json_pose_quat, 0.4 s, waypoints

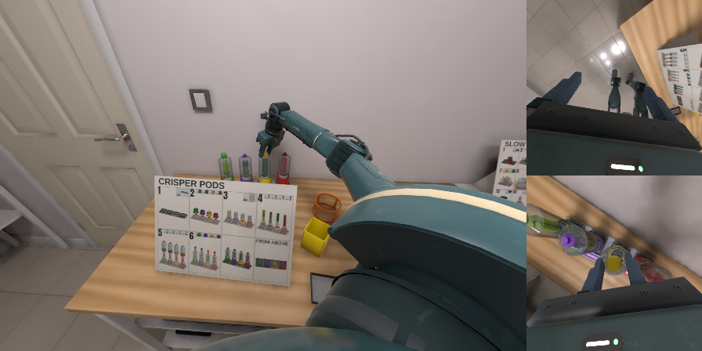R 610 -515 196, 36 0 -93, 1 -100 0, 37. L 473 236 384, 0 0 -100, 0 -100 0, 110. Base. Head -41 36. Camera 95 -58 571, 61 -53 -58, -66 -75 0
{"right": {"position": [0.610, -0.515, 0.196], "rotation": [0.001, -0.983, -0.007, -0.181], "gripper": 0.037}, "left": {"position": [0.473, 0.236, 0.384], "rotation": [0.000, -1.000, 0.000, 0.000], "gripper": 0.110}, "base": [0.000, 0.000, 0.000], "head": [-0.716, 0.625]}

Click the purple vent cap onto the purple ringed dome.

{"right": {"position": [0.583, -0.539, 0.242], "rotation": [-0.011, -0.982, 0.045, -0.182]}, "head": [-0.718, 0.625]}
